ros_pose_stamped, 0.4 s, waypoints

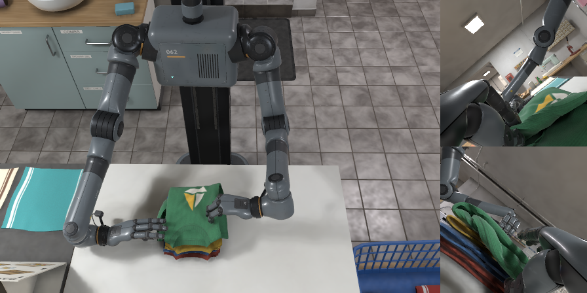R 616 -111 44, -4 79 -62, -3 62 79, 77, tips 16 37 122, 31 128 112, 6 133 117, -20 129 111. L 561 83 110, 3 -64 -77, -2 77 -64, 0, tips 16 -36 125, 24 -52 125, 6 -51 125, -13 -48 121. Base. Camera 1189 177 1284, -60 -6 -80, -6 100 -3
right_pose: {position: {x: 0.6155, y: -0.1106, z: 0.0441}, orientation: {x: 0.024, y: -0.899, z: -0.437, w: 0.009}}
right_gripper: {position: 0.0765}
right_thumb: {thumb_x: 0.0158, thumb_y: 0.0375, thumb_z: 0.1220}
right_index: {index_x: 0.0315, index_y: 0.1278, index_z: 0.1115}
right_middle: {middle_x: 0.0056, middle_y: 0.1332, middle_z: 0.1169}
right_ring: {ring_x: -0.0202, ring_y: 0.1287, ring_z: 0.1107}
left_pose: {position: {x: 0.5611, y: 0.0828, z: 0.1098}, orientation: {x: -0.012, y: 0.940, z: -0.341, w: 0.009}}
left_gripper: {position: 0.0000}
left_thumb: {thumb_x: 0.0162, thumb_y: -0.0360, thumb_z: 0.1246}
left_index: {index_x: 0.0239, index_y: -0.0516, index_z: 0.1253}
left_middle: {middle_x: 0.0056, middle_y: -0.0511, middle_z: 0.1255}
left_ring: {ring_x: -0.0126, ring_y: -0.0476, ring_z: 0.1209}
base: {forward: 0.0000, left: 0.0000, turn_left: 0.000}

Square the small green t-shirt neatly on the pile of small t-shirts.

right_pose: {position: {x: 0.6151, y: -0.0923, z: 0.0432}, orientation: {x: 0.024, y: -0.900, z: -0.435, w: 0.010}}
right_thumb: {thumb_x: 0.0157, thumb_y: 0.0368, thumb_z: 0.1222}
right_index: {index_x: 0.0318, index_y: 0.1274, index_z: 0.1115}
right_middle: {middle_x: 0.0056, middle_y: 0.1328, middle_z: 0.1163}
right_ring: {ring_x: -0.0203, ring_y: 0.1289, ring_z: 0.1106}
left_pose: {position: {x: 0.5612, y: 0.0826, z: 0.1101}, orientation: {x: -0.012, y: 0.940, z: -0.341, w: 0.010}}
left_gripper: {position: 0.0001}
left_thumb: {thumb_x: 0.0231, thumb_y: -0.0785, thumb_z: 0.1019}
left_index: {index_x: 0.0218, index_y: -0.0256, index_z: 0.1118}
left_middle: {middle_x: 0.0056, middle_y: -0.0380, middle_z: 0.1182}
left_ring: {ring_x: -0.0130, ring_y: -0.0474, ring_z: 0.1209}
base: {forward: 0.0001, left: 0.0000, turn_left: 0.000}
